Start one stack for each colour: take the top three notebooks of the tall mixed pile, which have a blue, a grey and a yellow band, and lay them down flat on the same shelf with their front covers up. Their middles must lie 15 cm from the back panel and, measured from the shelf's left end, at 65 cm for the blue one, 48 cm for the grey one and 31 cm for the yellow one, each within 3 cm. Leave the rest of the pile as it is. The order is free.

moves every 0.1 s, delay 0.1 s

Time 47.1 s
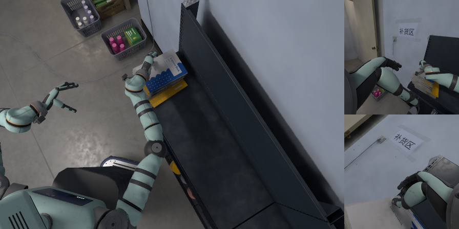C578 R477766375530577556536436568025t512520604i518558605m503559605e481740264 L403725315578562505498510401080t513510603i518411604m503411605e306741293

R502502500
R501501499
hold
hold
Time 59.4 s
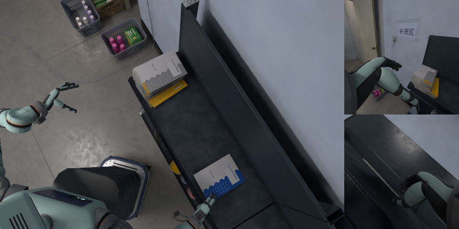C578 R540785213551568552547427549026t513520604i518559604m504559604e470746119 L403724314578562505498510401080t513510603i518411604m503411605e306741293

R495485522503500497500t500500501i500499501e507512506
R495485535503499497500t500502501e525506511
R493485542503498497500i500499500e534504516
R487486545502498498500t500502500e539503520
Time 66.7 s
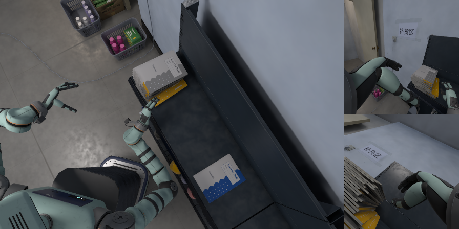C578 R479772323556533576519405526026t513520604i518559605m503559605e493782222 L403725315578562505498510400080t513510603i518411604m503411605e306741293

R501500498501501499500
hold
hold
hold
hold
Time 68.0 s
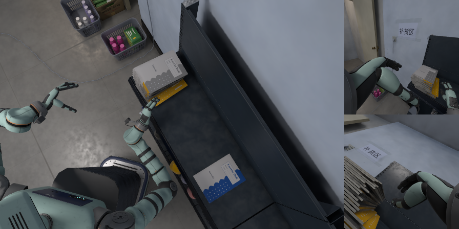C578 R479770323556535575521406528026t513520604i518559605m503559605e493782222 L403725315578562505498510401080t513510603i518411604m503411605e306741293

R496482498492498506500e504495505
R494480503490498507500e501493512
R494480512489497507500
R496486527490497506500
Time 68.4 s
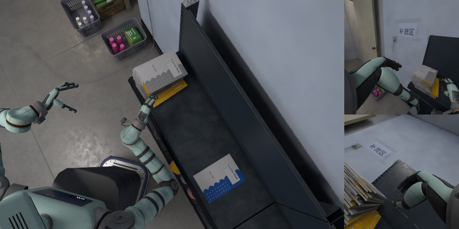C578 R477764324550549572527413541026t513520604i518559605m503559605e494780225 L403725314578562505498510401080t513510603i518411604m503411605e306741293

R498493540491498505500
R498496546492498505500e488480537
R498497547493498505500e489476536
R499497546493498505500e487475535
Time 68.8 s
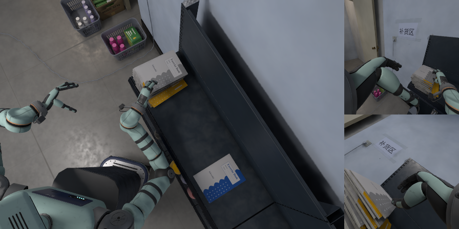C578 R476762345542563565533423554026t513520604i518559605m503559605e488771242 L403725315578562505498510400080t513510603i518411604m503411605e306741293

R499497545493498505500e485473534
R500497544493498505500
R500497542493498505500
R501501535495498504500
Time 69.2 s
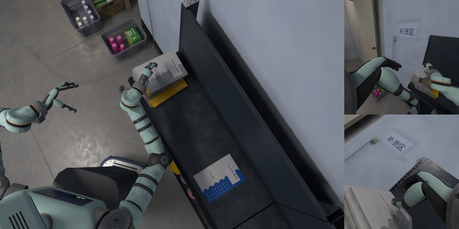C578 R476762363536572559537431562026t513520604i518559605m503559605e483762253 L403725315578562505498510401080t513510603i518411604m503411605e306741293

R503505528496498503500
R505508519
R505510511
R505508505500500500500
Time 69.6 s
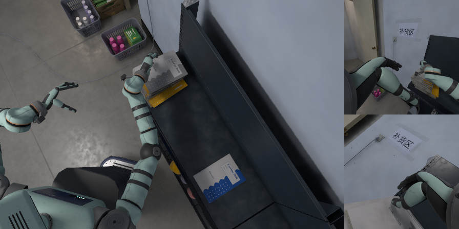C578 R477766375532576556538436566026t513520604i518559605m503559605e475752262 L403725315578562505498510400080t513510603i518411604m503411605e306740293

R503504501
R502501499
hold
R501499499
hold
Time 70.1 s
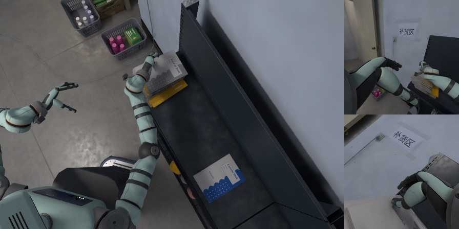C578 R478767375532577556538436566025t513521604i518559605m503559605e474752263 L403725314578562505498510401080t513510603i518411604m503411605e306741293

R500498500
R499496504t499499501
R496495509
R492497514
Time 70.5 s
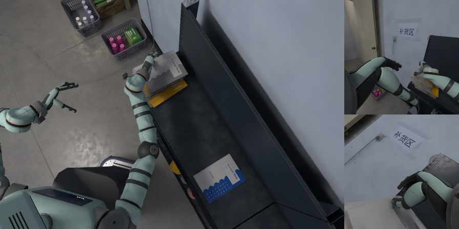C578 R477767377532577555538436566026t513520604i518559605m503559605e473751264 L403725315578562505498510400080t513510603i518411604m503411605e306741293

R490500515
R493501508t500501499
R497501501
R502500495
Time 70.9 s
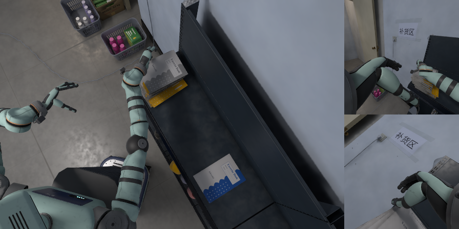C578 R474768383532577555538436566026t512520605i518559605m503559605e461743269 L403725315578562505498510400080t513510603i518411604m503411605e306740293

R506499490
R509498485
R510498483
R510498482
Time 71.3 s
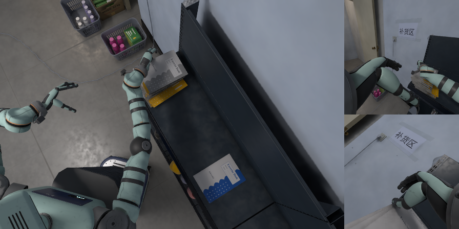C578 R476768380532577555538436566025t513521604i518559605m503559605e468747266 L403725315578562505498510401080t513510603i518411604m503411605e306740293

R510499482t500498501e522511488
R510499482
R509498483
R505495485
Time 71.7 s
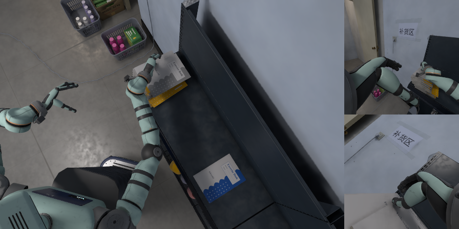C578 R480768372532577556538436566024t513522604i518559605m503559605e480755259 L403725315578562505498510401080t513510603i518411604m503411605e306741293

R500491485501500500500t500497500
R497490478503501499500t500499500
R494491468505501497500
R492494460507502495500t500501500e514524476
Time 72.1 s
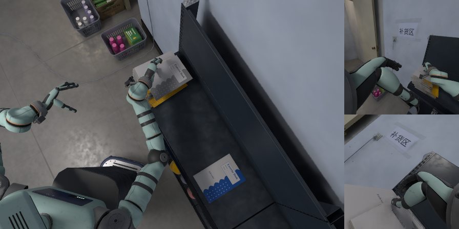C578 R480765365533575557538434565027t513519605i518559605m503559605e483759255 L403725315578562505498510400080t513510603i518411604m503411605e306741293

R492498455509502495500
R492501453509502495500
R491501454509503494500
R491501454510503494500e505523470
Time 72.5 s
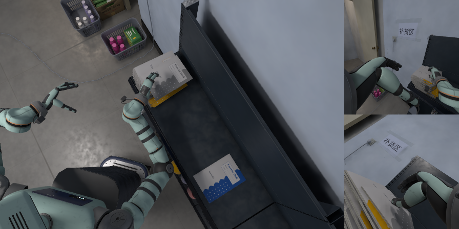C578 R476764344541564565534423554026t513520605i518559605m503559605e489774239 L403725314578562505498510401080t513510603i518411604m503411605e306741293

R492503455510503494500e506519470
R497507463511503492500
R503511472512504492500
R508514483512504492500
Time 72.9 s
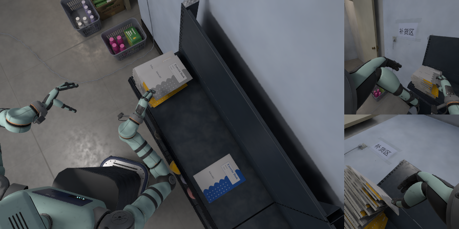C578 R474766328548550572528414542026t513520605i518559605m503559605e491780229 L403725314578562505498510401080t513510603i518411604m503411605e306741293

R511515492510504493500
R509512497507503494500
R506507498505502496500
R503503498503501498500
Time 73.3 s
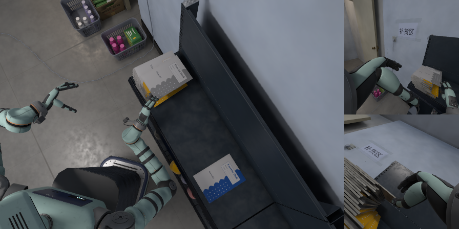C578 R479772324557533575520406526026t513520605i518559605m503559605e492783223 L403725315578562505498510400080t513510603i518411604m503411605e306741293

hold
hold
R497500510500504500500t500503500i500497500m500497500
R496501521500507500500t500506500i500495500m500495500
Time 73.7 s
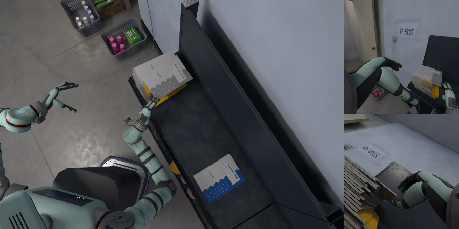C578 R479772324558531575519405525026t513520605i518559605m503559605e492783223 L403725315578562505498510401080t513510603i518411604m503411605e306741293

R501500520500505500500i500495500m500495500
R507499514500502500500t500505500i500495500m500495500e498493513
R508498508t500505500i500495500m500495500
R506498504t500505500i500495500m500495500
